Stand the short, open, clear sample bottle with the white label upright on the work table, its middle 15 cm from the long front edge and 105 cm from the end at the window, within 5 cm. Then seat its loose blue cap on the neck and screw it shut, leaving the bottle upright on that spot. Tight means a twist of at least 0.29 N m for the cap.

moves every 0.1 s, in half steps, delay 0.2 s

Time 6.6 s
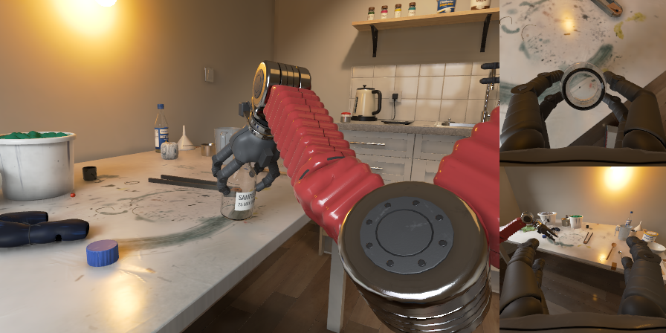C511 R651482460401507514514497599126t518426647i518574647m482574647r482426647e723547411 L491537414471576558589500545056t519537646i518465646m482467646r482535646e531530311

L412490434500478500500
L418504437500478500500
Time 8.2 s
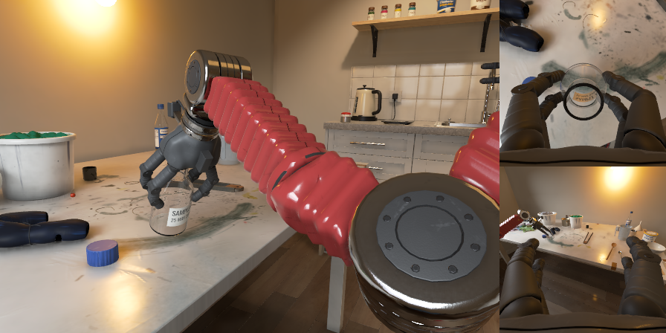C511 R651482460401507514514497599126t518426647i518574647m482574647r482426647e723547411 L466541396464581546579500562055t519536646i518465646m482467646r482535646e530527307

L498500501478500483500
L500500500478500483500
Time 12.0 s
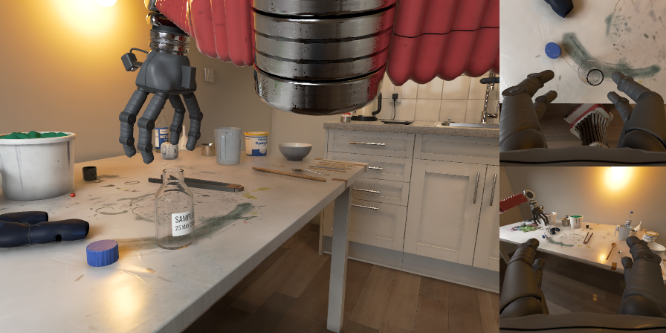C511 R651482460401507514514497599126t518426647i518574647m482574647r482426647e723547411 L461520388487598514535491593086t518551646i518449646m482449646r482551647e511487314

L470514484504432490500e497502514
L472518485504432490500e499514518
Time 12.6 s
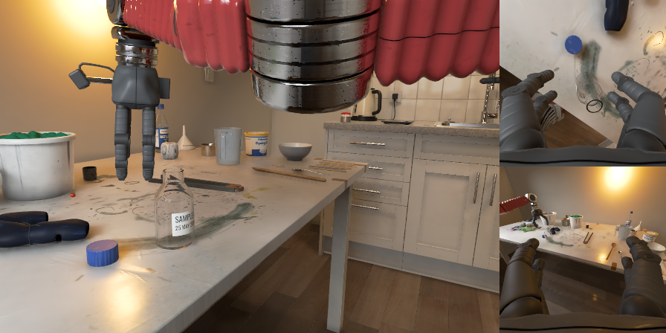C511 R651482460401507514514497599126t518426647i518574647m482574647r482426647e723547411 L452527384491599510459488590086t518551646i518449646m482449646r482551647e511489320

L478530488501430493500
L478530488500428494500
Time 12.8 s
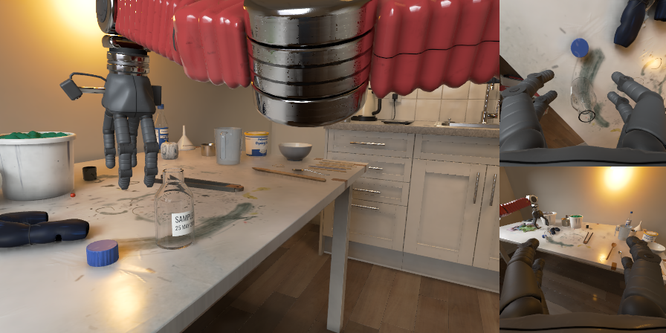C511 R651482460401507514514497599126t518426647i518574647m482574647r482426647e723547411 L450530383492599508437489577086t518551646i518449646m482449646r482551647e511491323

L478530489500430494500
L478530489500432494500
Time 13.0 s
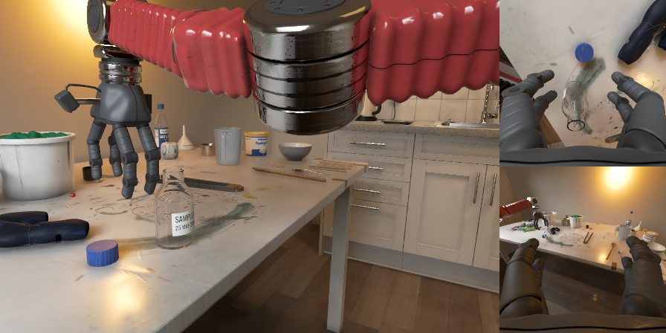C511 R651482460401507514514497599126t518426647i518574647m482574647r482426647e723547411 L447534381493600506418491557086t518551646i518449646m482449646r482551647e511493325

L478530488500430494500
L478528489498434496500
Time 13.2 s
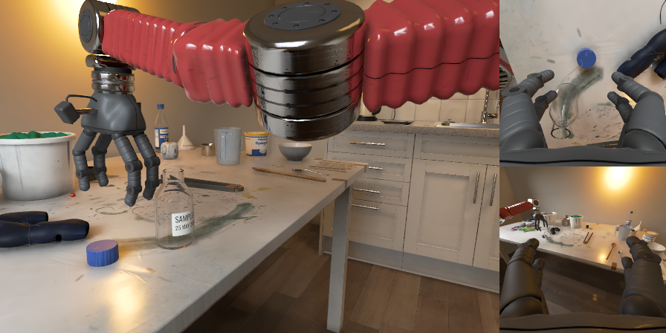C511 R651482460401507514514497599126t518426647i518574647m482574647r482426647e723547411 L444538380495600504404494529086t518551646i518449646m482449646r482551647e512494328

L481526491498442496500
L486518493499458498500
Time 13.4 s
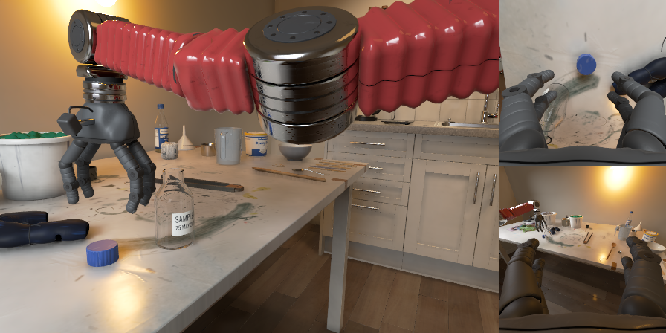C511 R651482460401507514514497599126t518426647i518574647m482574647r482426647e723547411 L442540379496600502401496510086t518551646i518449646m482449646r482551647e512495332

L491510495499472498500
hold
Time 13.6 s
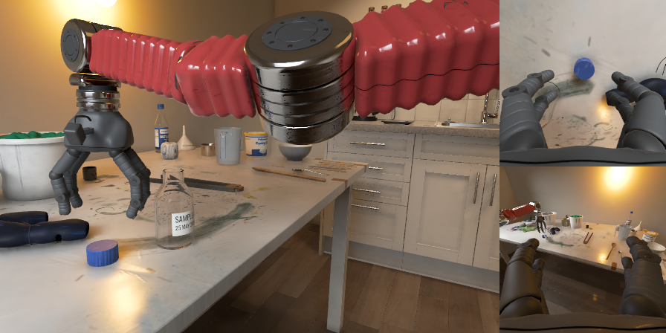C511 R651482460401507514514497599126t518426647i518574647m482574647r482426647e723547411 L441543378497600502400497494086t518551646i518449646m482449646r482551647e512495335

L499498498500496500500
hold
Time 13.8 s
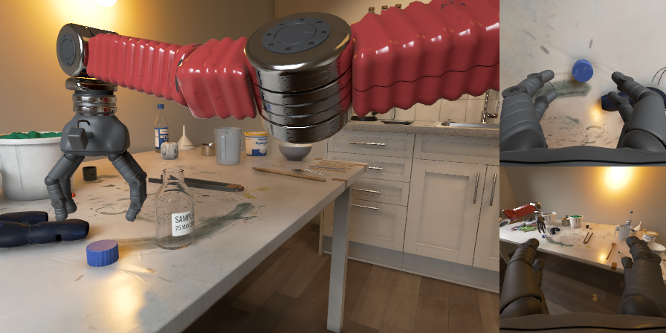C511 R651482460401507514514497599126t518426647i518574647m482574647r482426647e723547411 L440544378497600501401498488086t518551646i518449646m482449646r482551647e512495336

hold
L500506500t500496500i500503500m500502500r500498500
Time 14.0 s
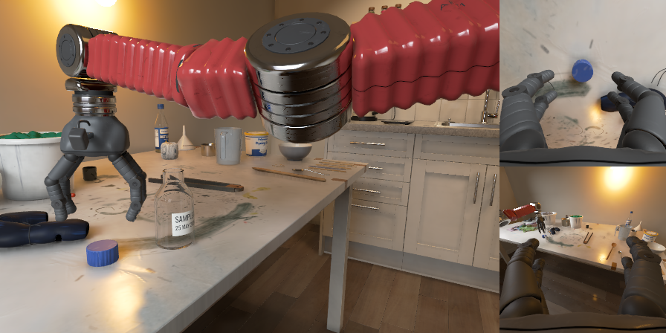C511 R651482460401507514514497599126t518426647i518574647m482574647r482426647e723547411 L440544378497600501401497487086t518551646i518449646m482449646r482551647e512495336

L500516500t500492500i500506500m500506500r500495500
L500534500499500498500t500489500i500509500m500509500r500492500
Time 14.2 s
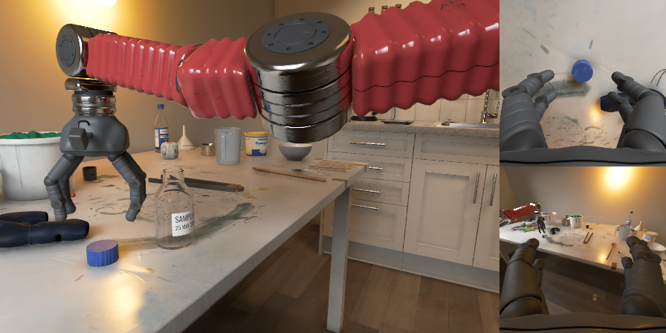C511 R651482460401507514514497599126t518426647i518574647m482574647r482426647e723547411 L440544378497600501401497488085t518550646i518449646m482449646r482551647e512495336

L500546500498500496500t500491500i500511500m500511500r500490500
L500554500t500494500i500511500m500511500r500489500
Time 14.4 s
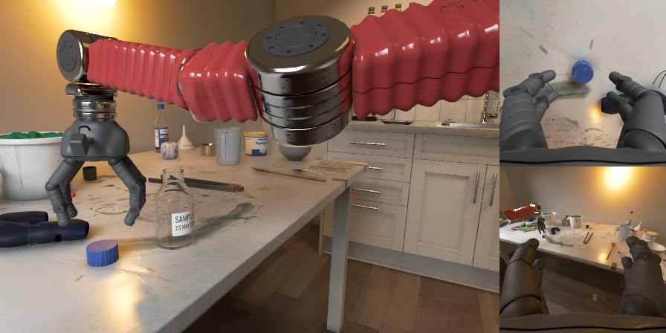C511 R651482460401507514514497599126t518426647i518574647m482574647r482426647e723547411 L440548378498600501401498488073t518543646i518454646m482454646r482547647e512496337

L500552500499500498500t500496500i500505500m500505500r500495500
L499540498499500498500t500496500i500505500m500505500r500495500
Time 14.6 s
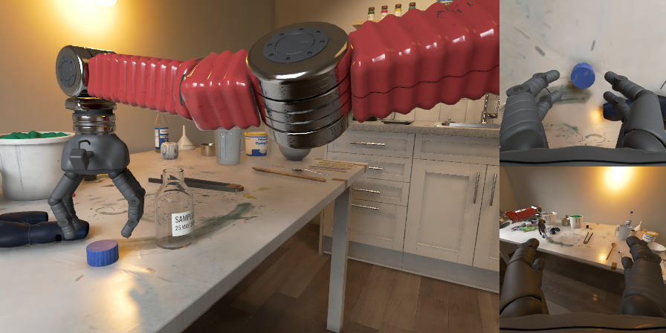C511 R651482460401507514514497599126t518426647i518574647m482574647r482426647e723547411 L440554378499600500401499488062t518538646i518461646m482461646r482540647e513497339

L500524500t500499500
L500508500t500494500i500510499m500510499r500490499
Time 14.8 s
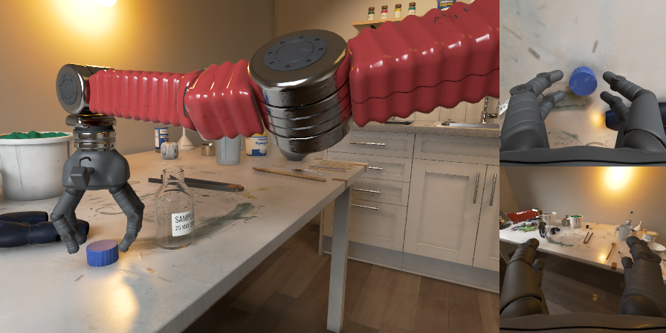C511 R651482460401507514514497599126t518426647i518574647m482574647r482426647e723547411 L440559378500600500401500488056t518536646i518464646m482464646r482537647e513498341

Lt500498500i500501500m500502500r500498500
Lt500496500i500505500m500505500r500494500
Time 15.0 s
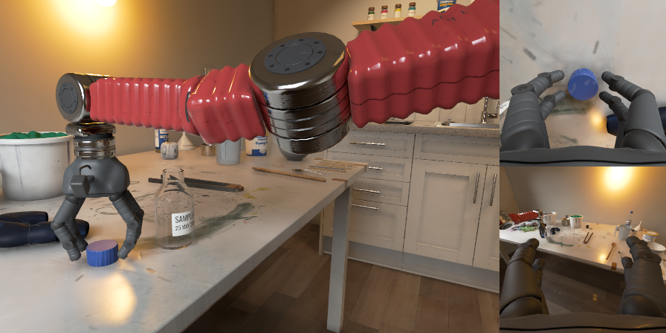C511 R651482460401507514514497599126t518426647i518574647m482574647r482426647e723547411 L440560378500600500401500488052t518535646i518467646m482467646r482534646e514498341

Lt500501501i500497501m500497501r500502501
Lt500499500i500501500m500501500r500499500
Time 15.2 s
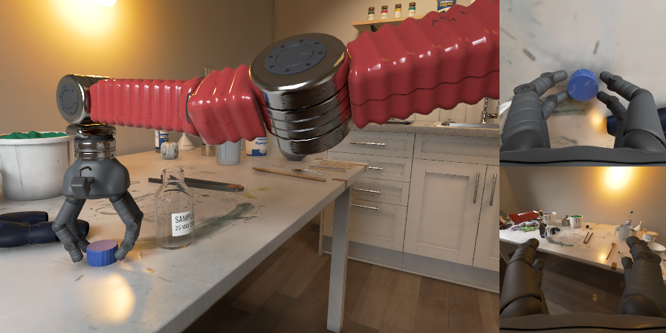C511 R651482460401507514514497599126t518426647i518574647m482574647r482426647e723547411 L440560378500600500401500488048t518533647i518468647m482468647r482532647e514499341

Lt500496500i500504500m500504500r500496500
Lt500495500r500495500
Lt500495500i500505500m500505500r500495500
Lt500495500i500505500m500505500r500495500
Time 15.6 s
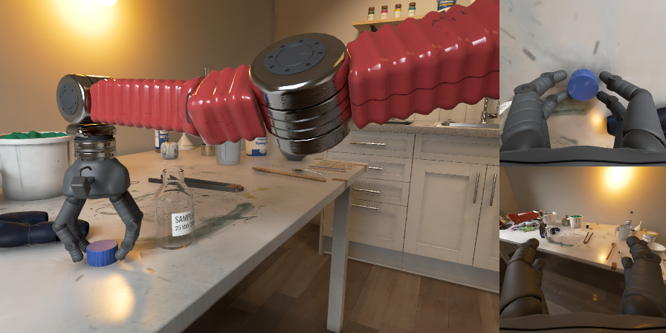C511 R651482460401507514514497599126t518426647i518574647m482574647r482426647e723547411 L440560378500600500401500488044t518530647i518470646m482471646r482530647e514499341

Lt500495500i500504500m500505500r500495500
Lt500495500i500504500m500505500r500495500
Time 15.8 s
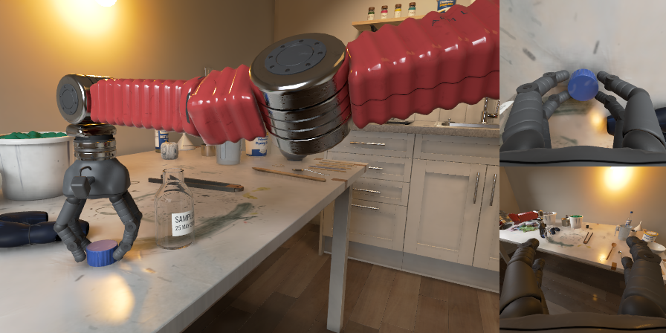C511 R651482460401507514514497599126t518426647i518574647m482574647r482426647e723547411 L440560378500600500401500488038t518527647i518473646m482473646r482527647e514499341

Lt500495500i500501500m500505500r500495500
Lt500494498i500509498m500508498r500491497
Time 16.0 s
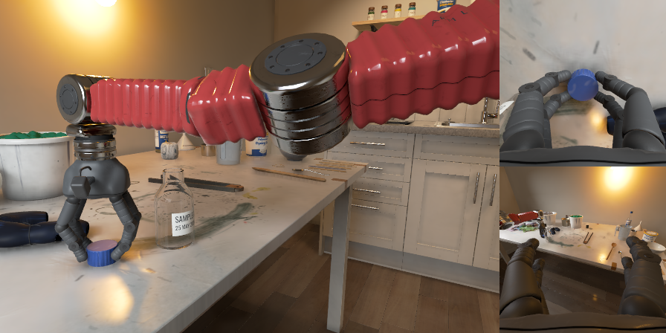C511 R651482460401507514514497599126t518426647i518574647m482574647r482426647e723547411 L440560378500600500401500488033t518524647i518475646m482476646r482524647e514499341

Lt500481492i500529488m500528488r500472488
Lt500469484i500545474m500544474r500457474
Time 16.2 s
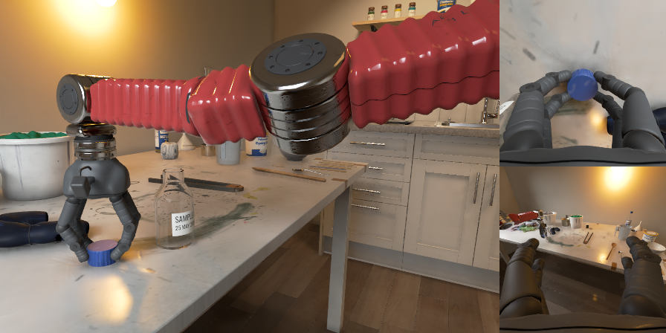C511 R651482460401507514514497599126t518426647i518574647m482574647r482426647e723547411 L440560378500600500401500488031t518523647i518475647m482477647r482523647e514499341

Lt500466481i500548469m500547469r500453470
L501496497i500546471m500545471
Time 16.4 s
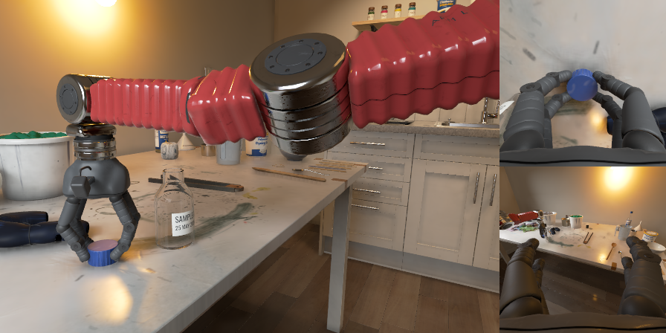C511 R651482460401507514514497599126t518426647i518574647m482574647r482426647e723547411 L440560378500600500401500488027t519521646i518478646m482479646r482521646e514499341

L502484499500494500500t499468482r500455471
L503468501500486500500
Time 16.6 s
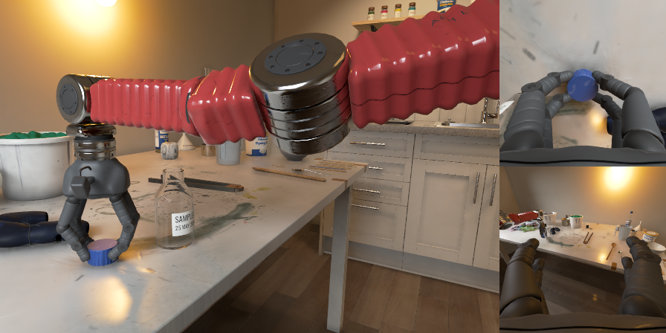C511 R651482460401507514514497599126t518426647i518574647m482574647r482426647e723547411 L440560378500600500401500488025t519519645i518479645m482480645r482520645e514499341

L503440503500472500500e497490497
L506416504500458500500
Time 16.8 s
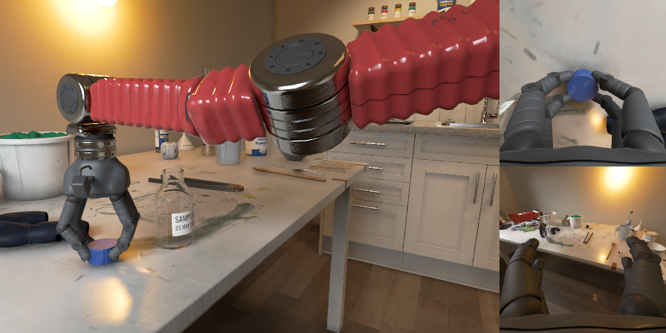C511 R651482460401507514514497599126t518426647i518574647m482574647r482426647e723547411 L440558378500600500401500485024t519519645i518479645m482480645r482520645e513498340

L508400503500448500500
L510390503500442500500
